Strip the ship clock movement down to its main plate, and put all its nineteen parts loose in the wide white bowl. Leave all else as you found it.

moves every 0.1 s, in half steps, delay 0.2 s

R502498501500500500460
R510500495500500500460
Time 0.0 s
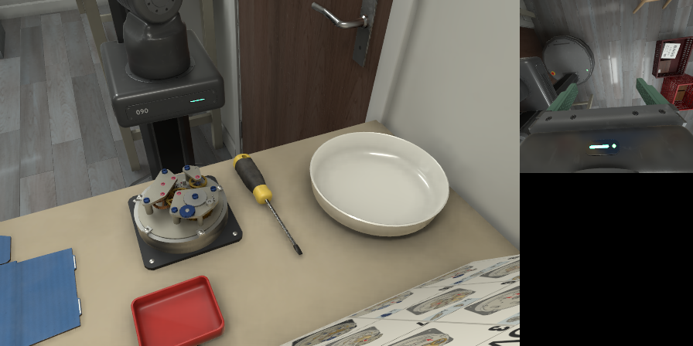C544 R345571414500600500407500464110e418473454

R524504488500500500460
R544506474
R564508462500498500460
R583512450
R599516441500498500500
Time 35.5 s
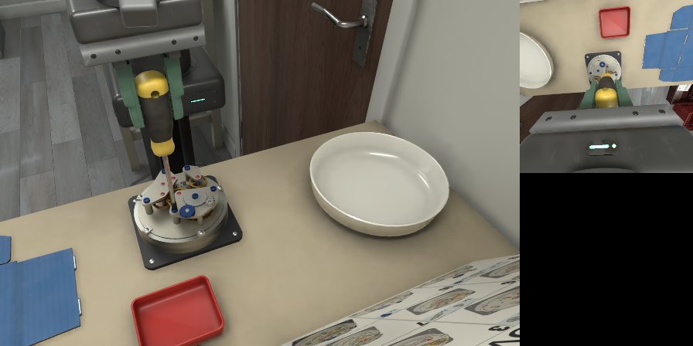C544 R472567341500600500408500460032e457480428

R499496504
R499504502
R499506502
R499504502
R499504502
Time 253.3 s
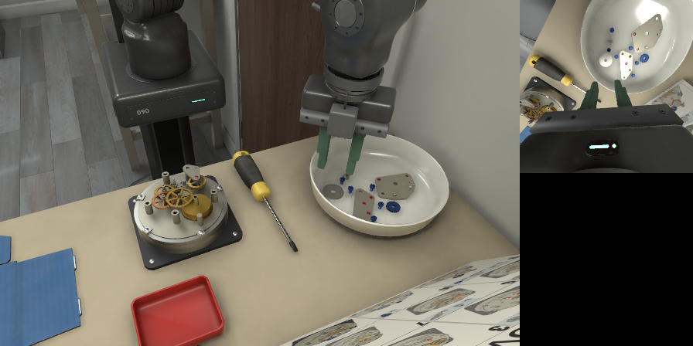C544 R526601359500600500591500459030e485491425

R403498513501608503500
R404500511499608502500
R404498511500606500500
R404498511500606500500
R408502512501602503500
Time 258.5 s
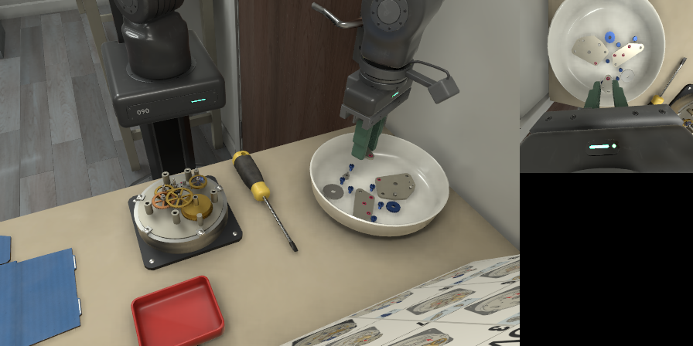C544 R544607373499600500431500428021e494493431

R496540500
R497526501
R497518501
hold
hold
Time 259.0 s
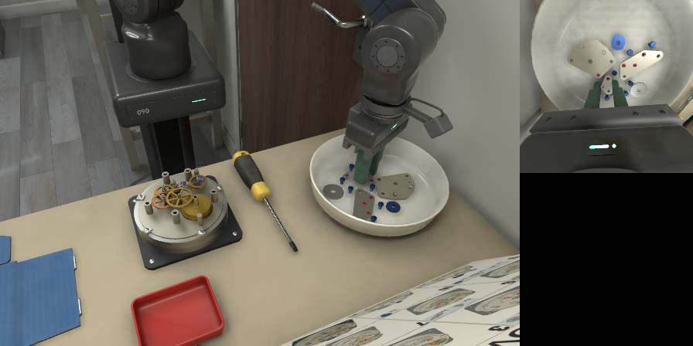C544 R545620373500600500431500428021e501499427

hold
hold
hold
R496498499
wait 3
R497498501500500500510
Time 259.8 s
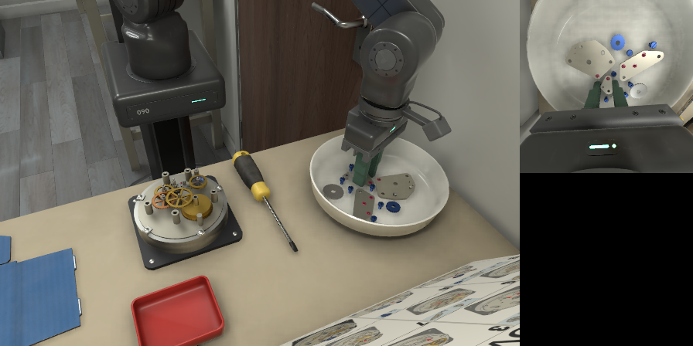C544 R545621373500600500431500428021e501500426

R497498501500500500507
hold
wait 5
R497484501
R497468501500500500484
R497446501
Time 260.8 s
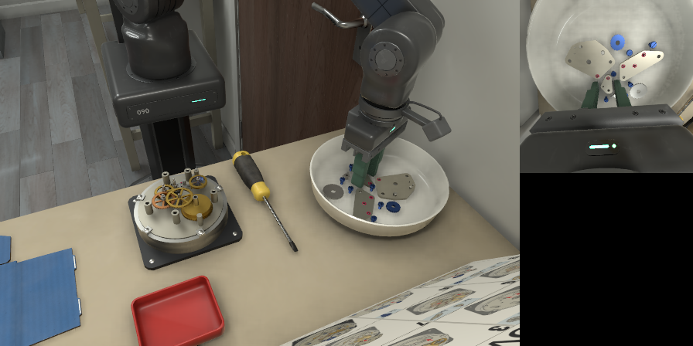C544 R545620373500600500431500428028e501500426

R492428499
R465422491
R430430482500502500500
R399456473
R382484466500502500500
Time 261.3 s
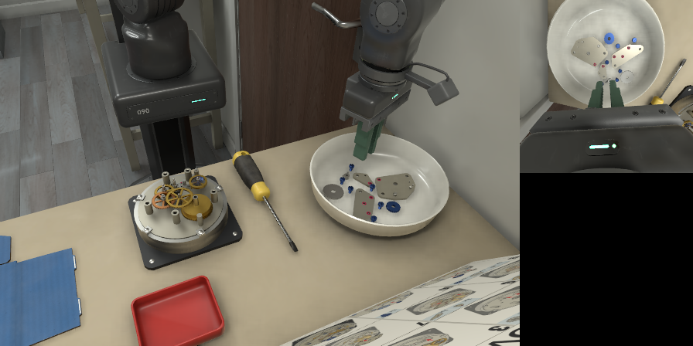C544 R540604372500600500431500428012e494493430

R377498464500502500500
R374498465500502500500
R373498467499504502500
R373498467
R376500466499502502500
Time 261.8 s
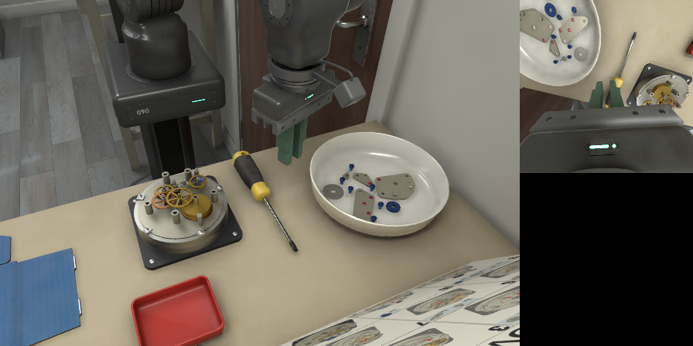C544 R508600362501600500429501429012e478485428

R380500466500502500500
R394504470500502500500
R412508478
R442518484499502502500
R467524492
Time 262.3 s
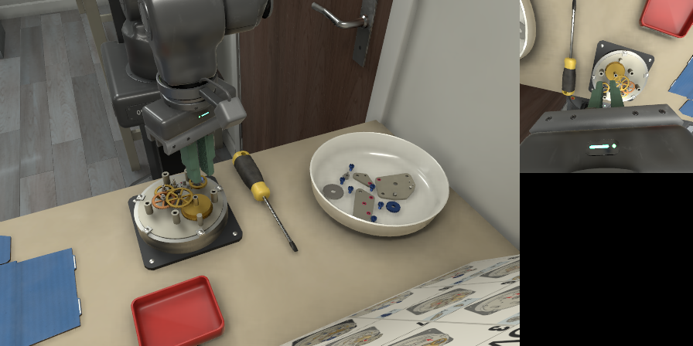C544 R477601353501600500428501431012e464483424

R486516497
hold
hold
hold
hold
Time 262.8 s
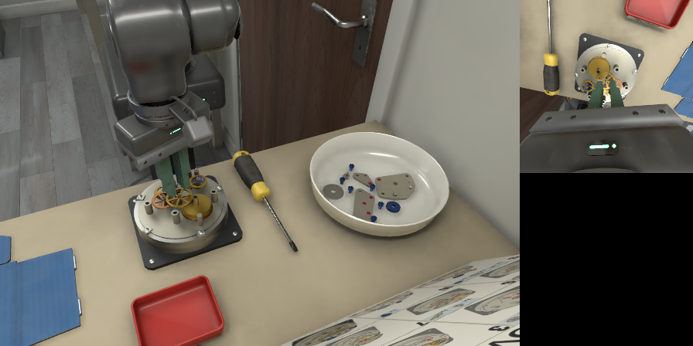C544 R471605351500600500427500432012e461485420

hold
R501500503
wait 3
R501508503
R501516503
R499518502
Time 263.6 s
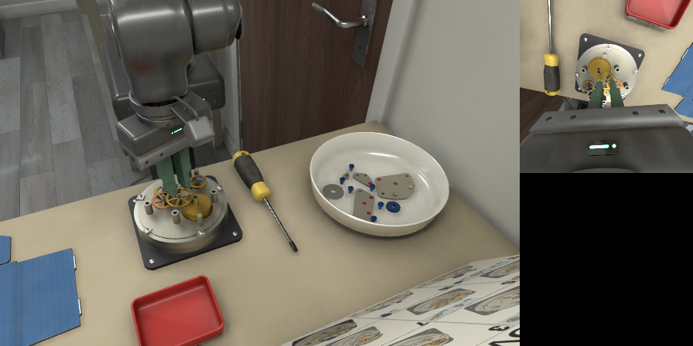C544 R471605351500600500427500432012e462485420

R499514502
R499508504
hold
hold
R500498500498500499488
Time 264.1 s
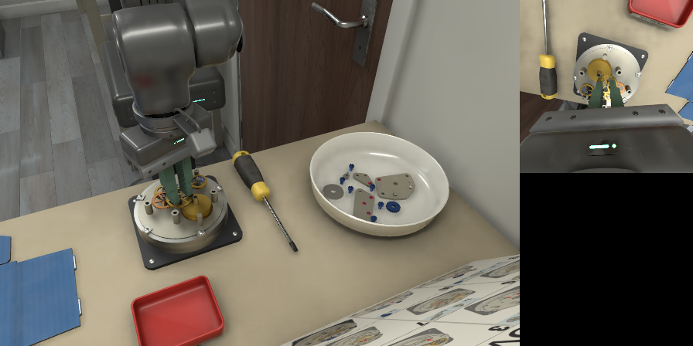C544 R471609352500600500427500432012e462486418

hold
R499498502500500500500
hold
hold
hold
hold
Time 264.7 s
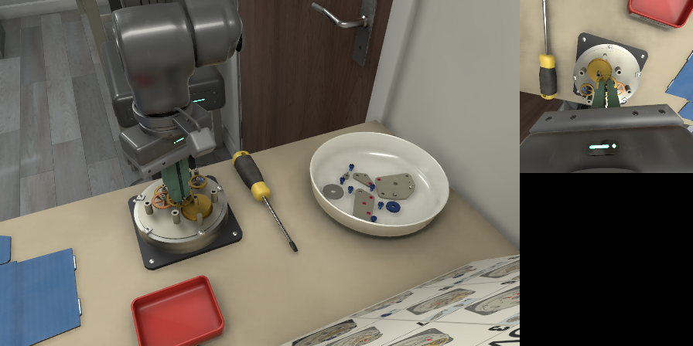C544 R471609352500600500427500432003e462486418

hold
R499488502
R501476503
R506460502
R516450502
R549454499
R584468498
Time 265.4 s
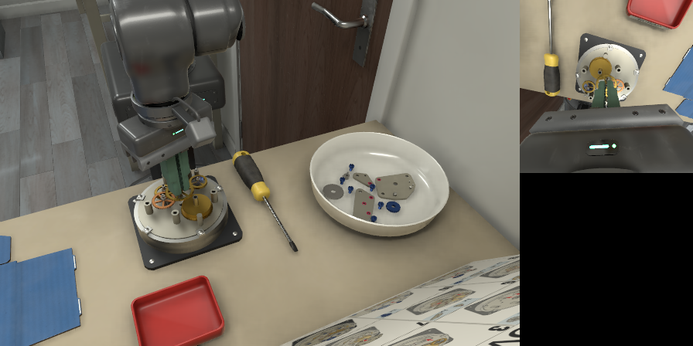C544 R472605352500600500427500432004e462484420

R610484497
R620494498
R625500498
R625500498
R625498498
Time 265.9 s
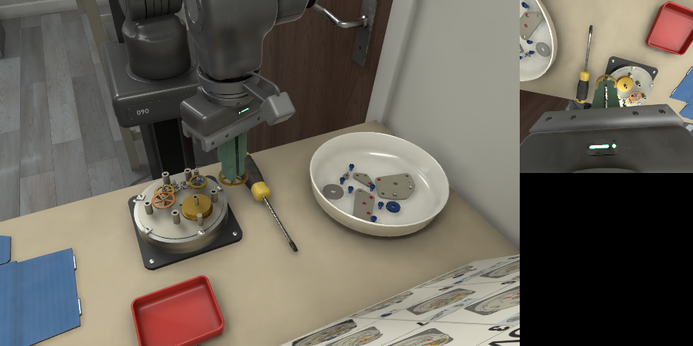C544 R495597351499600500427500432004e471486423

R623498497
R624498495
R624502495
R617514497
R601530498
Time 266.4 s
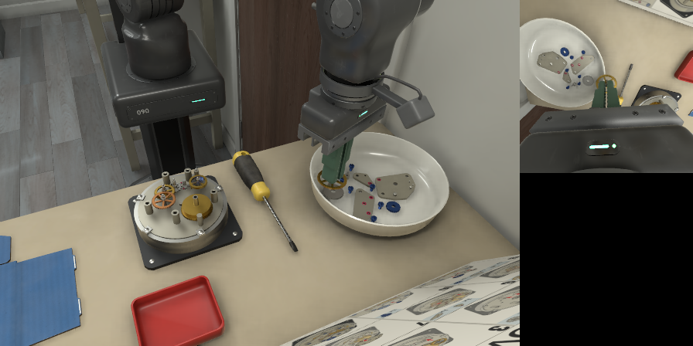C544 R529597350499600500427500432004e488495420

R565550499
R528562500
R504554500
R499538502
R497524501
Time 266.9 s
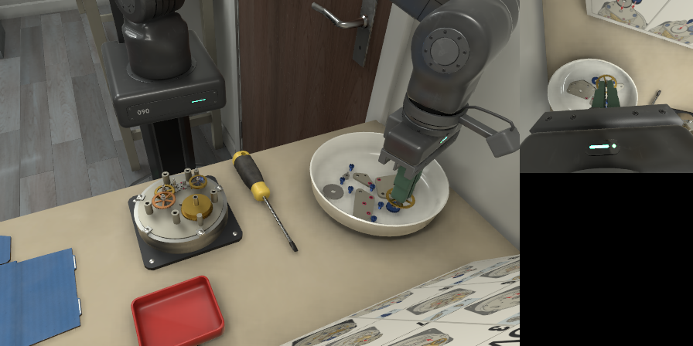C544 R551608349500600500427500432004e502508416

R497516501
hold
R497502501
hold
hold
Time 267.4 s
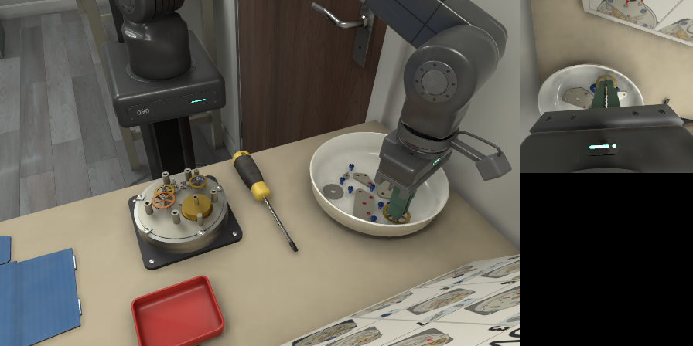C544 R552615349500600500427500432004e504511415

hold
hold
R496496500
hold
R496496500
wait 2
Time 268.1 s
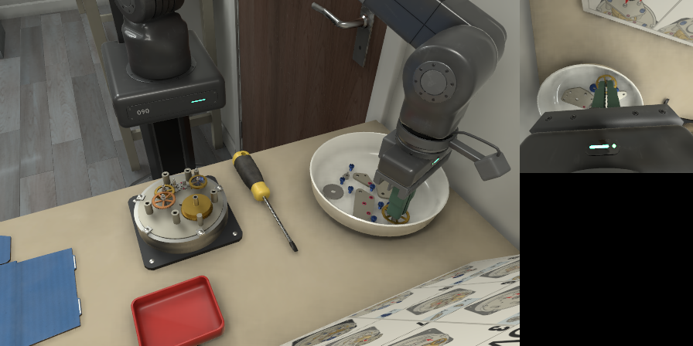C544 R551614349500600500427500432004e504511415

hold
R497498501500500500510
R497498501500500500509
hold
hold
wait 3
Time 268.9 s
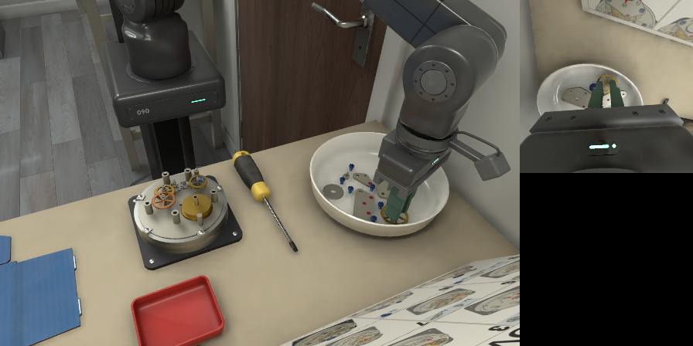C544 R551614349500600500427500432013e504511415

hold
hold
hold
R497484501
R496466500
R487446501500496500500
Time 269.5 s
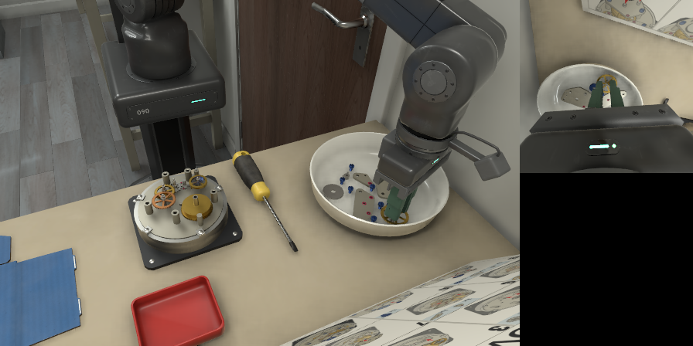C544 R551614349500600500427500432013e504511415

R469436503500490500500
R430448504500468500500
R394468503500444500500
R373484503500424500500
R367494506500414500500
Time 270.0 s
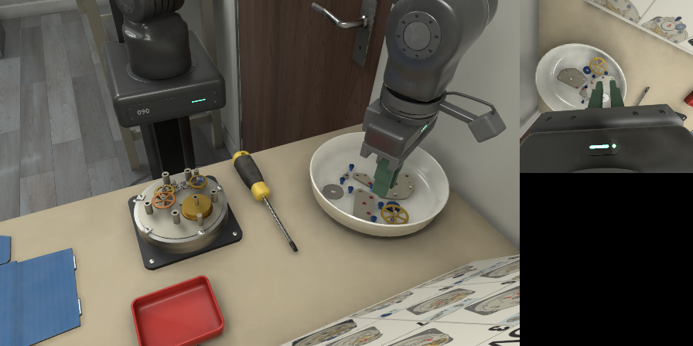C544 R541602349500600500440500420013e497502418

R367498507500412500500
R367498506500410500500
R366498505499410502500
R366498505499410502500
R367498506499410502500
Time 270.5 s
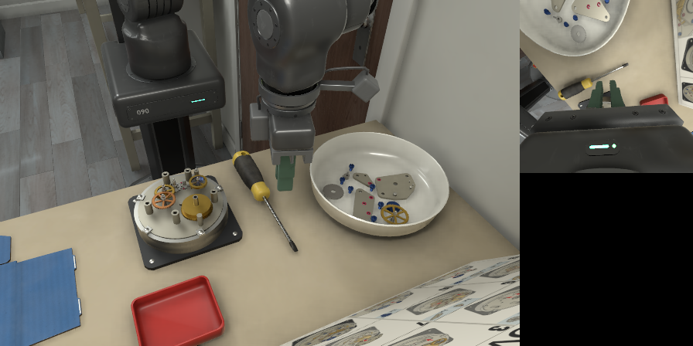C544 R505600350501600500516500401013e478490420

R372500505499410502500
R385504506499414502500
R404508504500422500500
R437518504500444500500
R465524502499468502500
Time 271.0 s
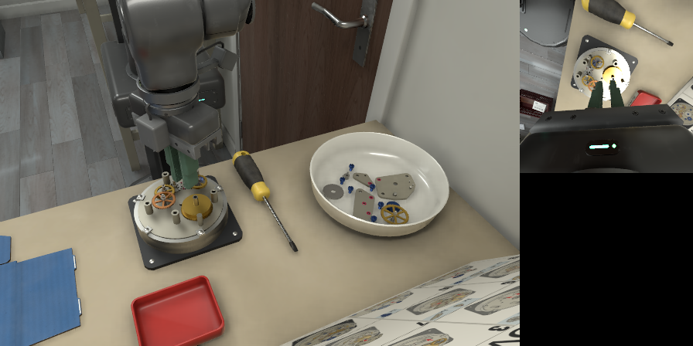C544 R472601351501600500583499444013e462484422

R486516503499486502500
R495504502
R499498502
hold
hold
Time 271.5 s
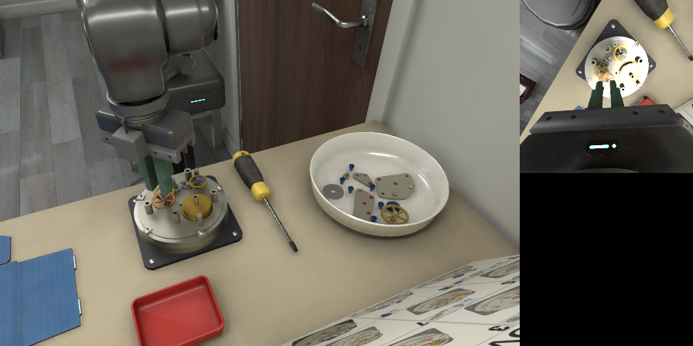C544 R465605351500600500593500463013e459484420

hold
R502498501
R504500501
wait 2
R499498502
hold
R499502502
R499512502
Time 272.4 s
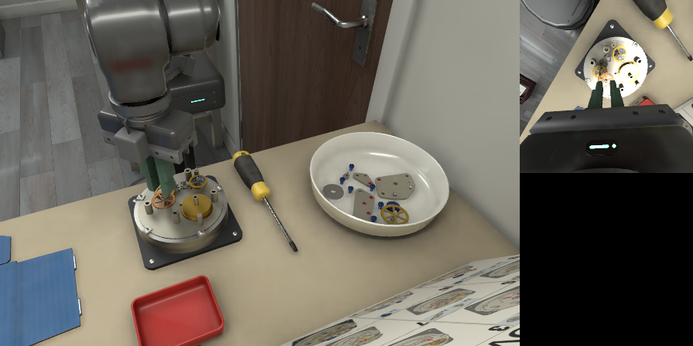C544 R465605351500600500593500463013e459484420

R499518502
R499516502
R499512502
R499510502
R499508502
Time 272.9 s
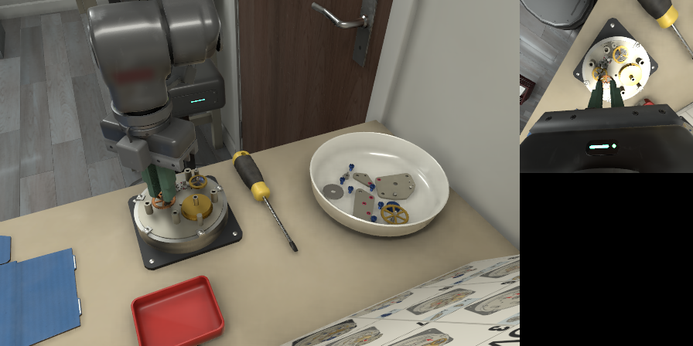C544 R465609351500600500593500463013e459485418

hold
hold
R499498502500500500488
hold
hold
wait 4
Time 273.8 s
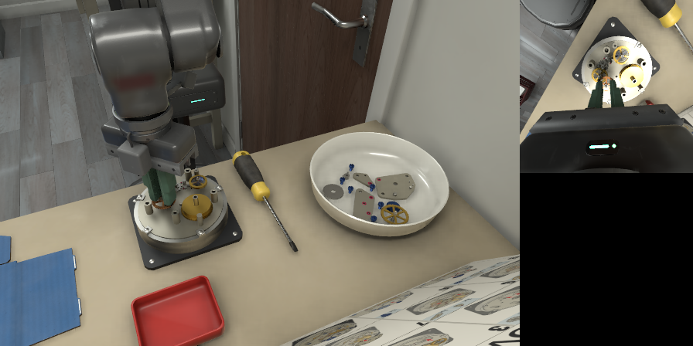C544 R465610351500600500593500463013e460486417

hold
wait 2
R499488502
R501476503
R506460502
R516450504
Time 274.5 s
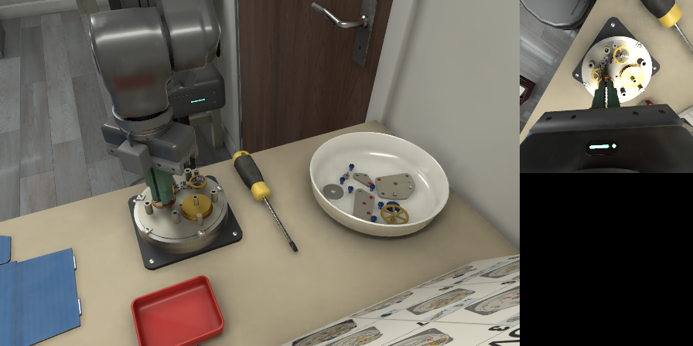C544 R465609351500600500593500463004e460486417

R549454506
R586468509
R612484508
R622494510
R624498511
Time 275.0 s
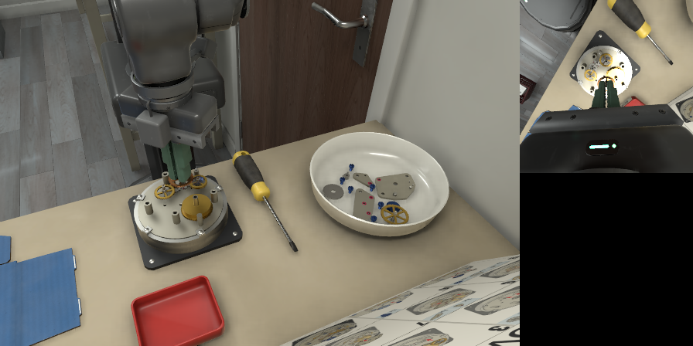C544 R476599352500600500593500463004e462483424

R624498511
R626498511
R624502511
R618514510
R604530507
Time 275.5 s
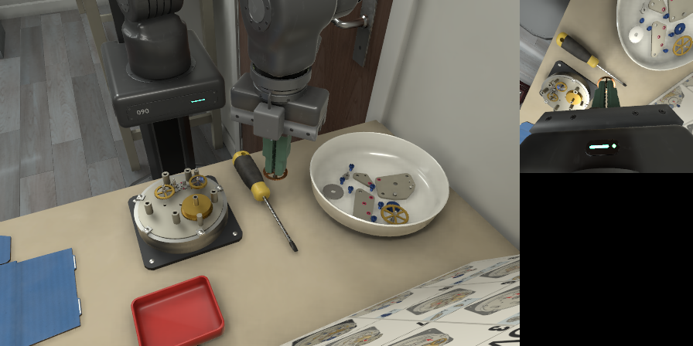C544 R510598354500600500593500463004e477487424

R569550505
R531562503
R506554502
R497538501
R497526501
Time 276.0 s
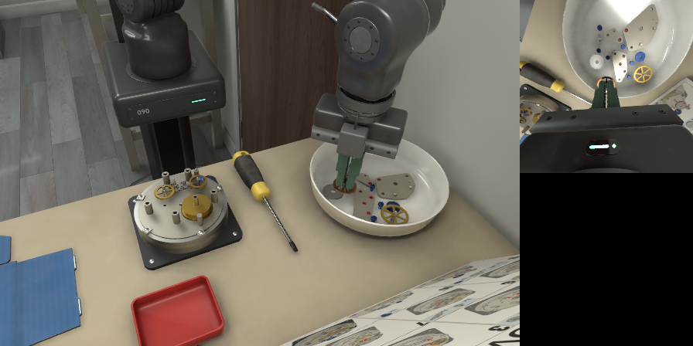C544 R532608356500600500593500463004e492497421

R497518501
hold
hold
hold
hold
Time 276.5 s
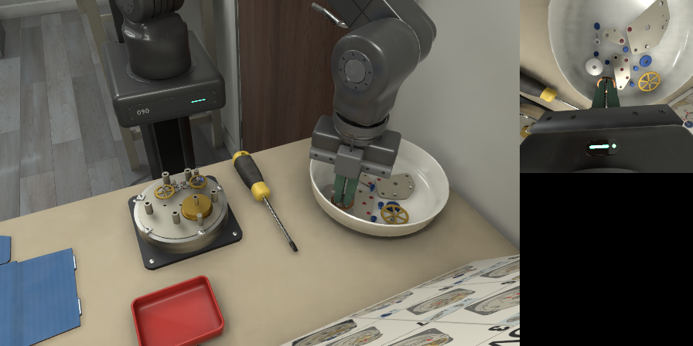C544 R533616356500600500593500463004e494500418

hold
R496498500
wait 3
R497498501500500500510
R497498501500500500509
hold
hold
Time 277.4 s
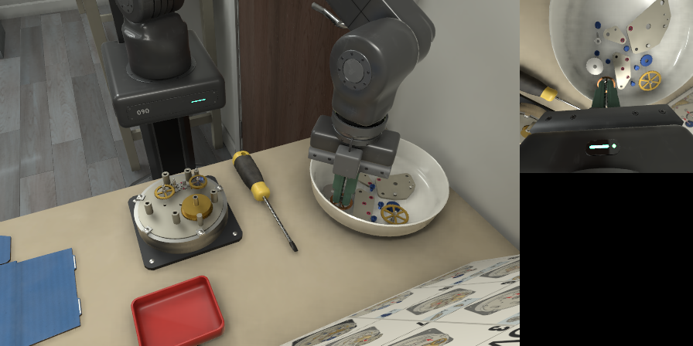C544 R532615356500600500593500463004e494500418

hold
hold
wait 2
R499486502
R497468501
R491446501
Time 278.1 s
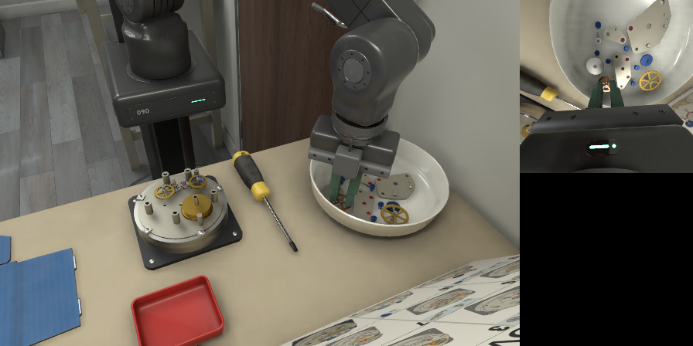C544 R532615356500600500593500463013e494500418

R476434502500502500500
R440444501500508500500
R403462502500516500500
R380480502500520500500
R371492503500522500500
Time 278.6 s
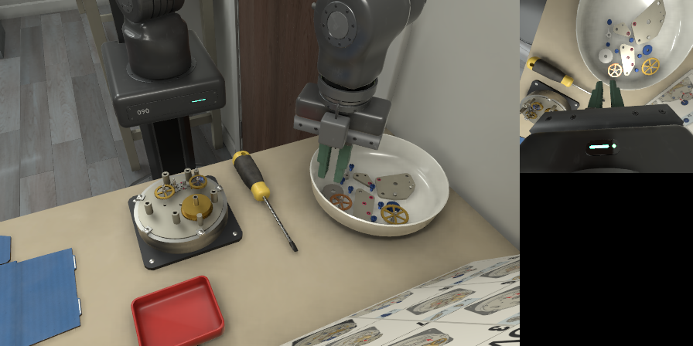C544 R523602356500600500591500459013e487493423

R369498502500522500500
R371498503500522500500
R371498503499522502500
R375500502501522503500
R390504503501522503500
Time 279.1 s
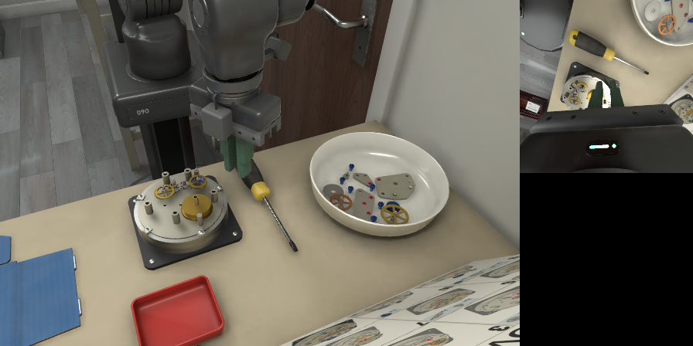C544 R489600356501600500581499441013e469484425

R409510502499522502500
R439518503500516500500
R465522502500508500500
R485516501
hold
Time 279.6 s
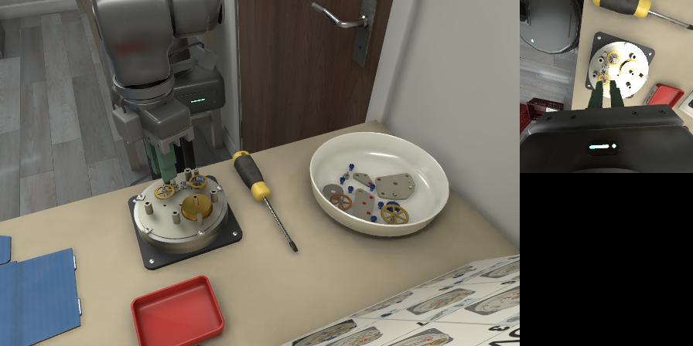C544 R465603356501600500569500428013e458482424

hold
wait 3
R501500503
hold
hold
R501498503
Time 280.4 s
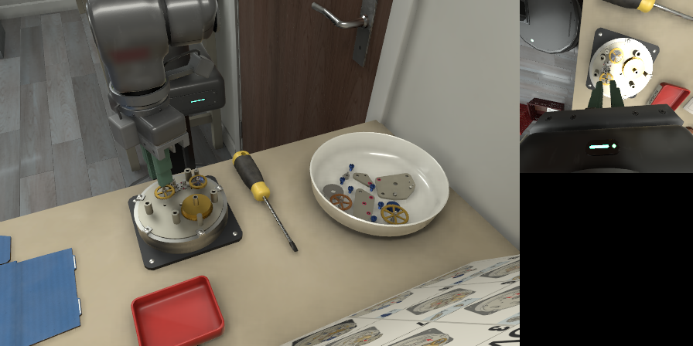C544 R464605356500600500569500427013e458482423

hold
R499500502
R499508502
R499516502
R499518502
R499514502
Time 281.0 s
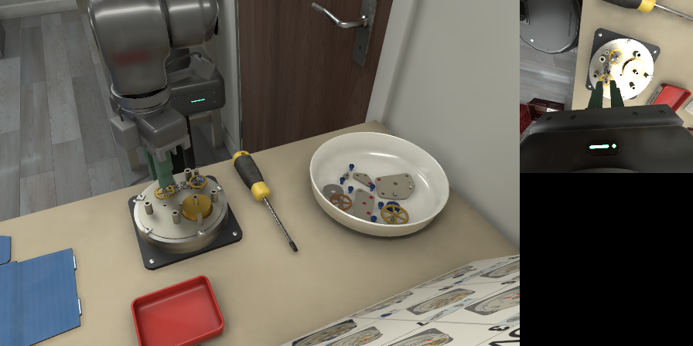C544 R465606356500600500569500427013e458483422

R499512504
R499510504
R499506502
hold
hold
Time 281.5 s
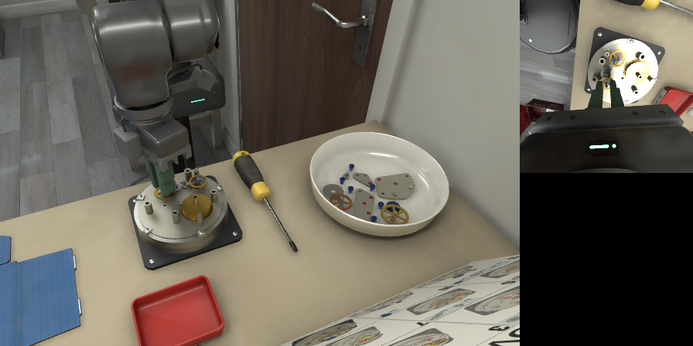C544 R464610356500600500569500427013e459484420

R499498502500502500488
hold
hold
hold
hold
hold
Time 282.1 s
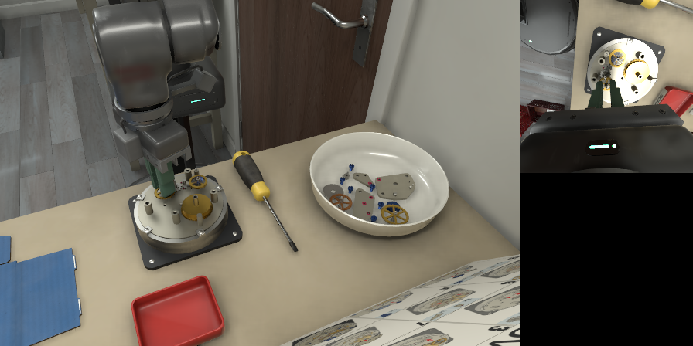C544 R464610356500600500568500427010e459484420

hold
hold
R501488503
R501476503
R506458502
R516450502
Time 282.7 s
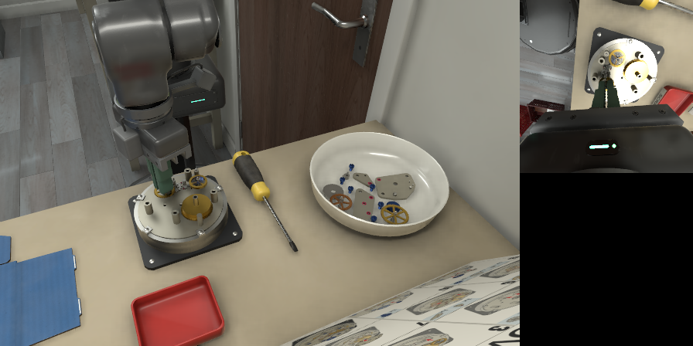C544 R465609356500600500568500427004e459484420

R551454500
R586468498
R612484497
R623494497
R627500499
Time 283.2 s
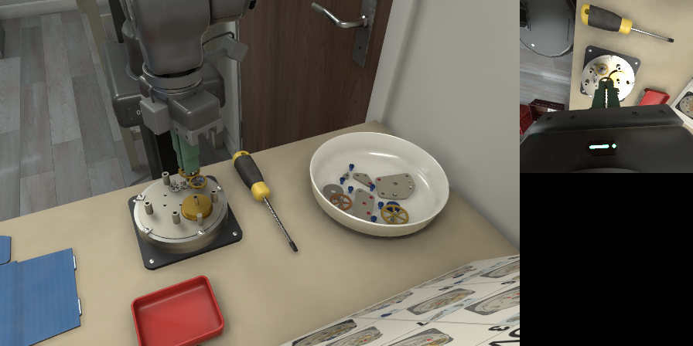C544 R478599356500600500568500427004e462481426

R625500498
R625500496
R625498496
R625498498
R625500498
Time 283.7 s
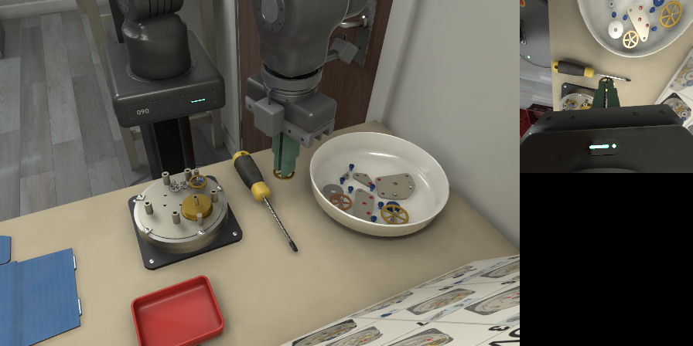C544 R513599355499600500568500427004e477487424

R625500496
R625502496
R618512498
R603528498
R567548498
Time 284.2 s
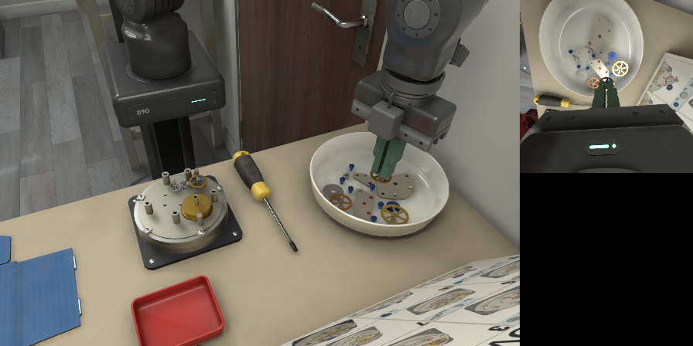C544 R547599354500600500568500427004e495499421

R530562499
R506556500
R497540501
R497524501
R497514501
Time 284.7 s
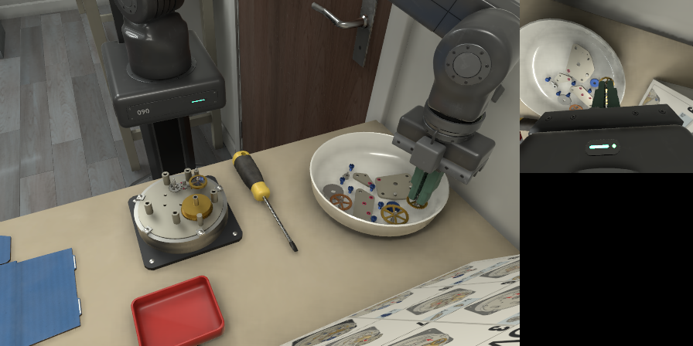C544 R560613353500600500568500427004e507512418

R497508501
hold
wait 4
R496496500
hold
R496498500
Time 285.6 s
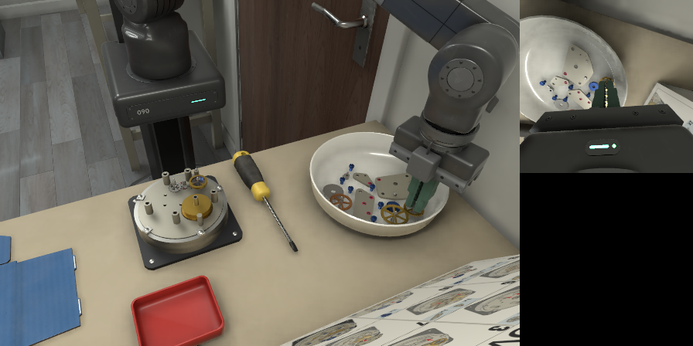C544 R560616353500600500568500427004e508513417

hold
hold
R497498501500500500510
R497498501500500500509
hold
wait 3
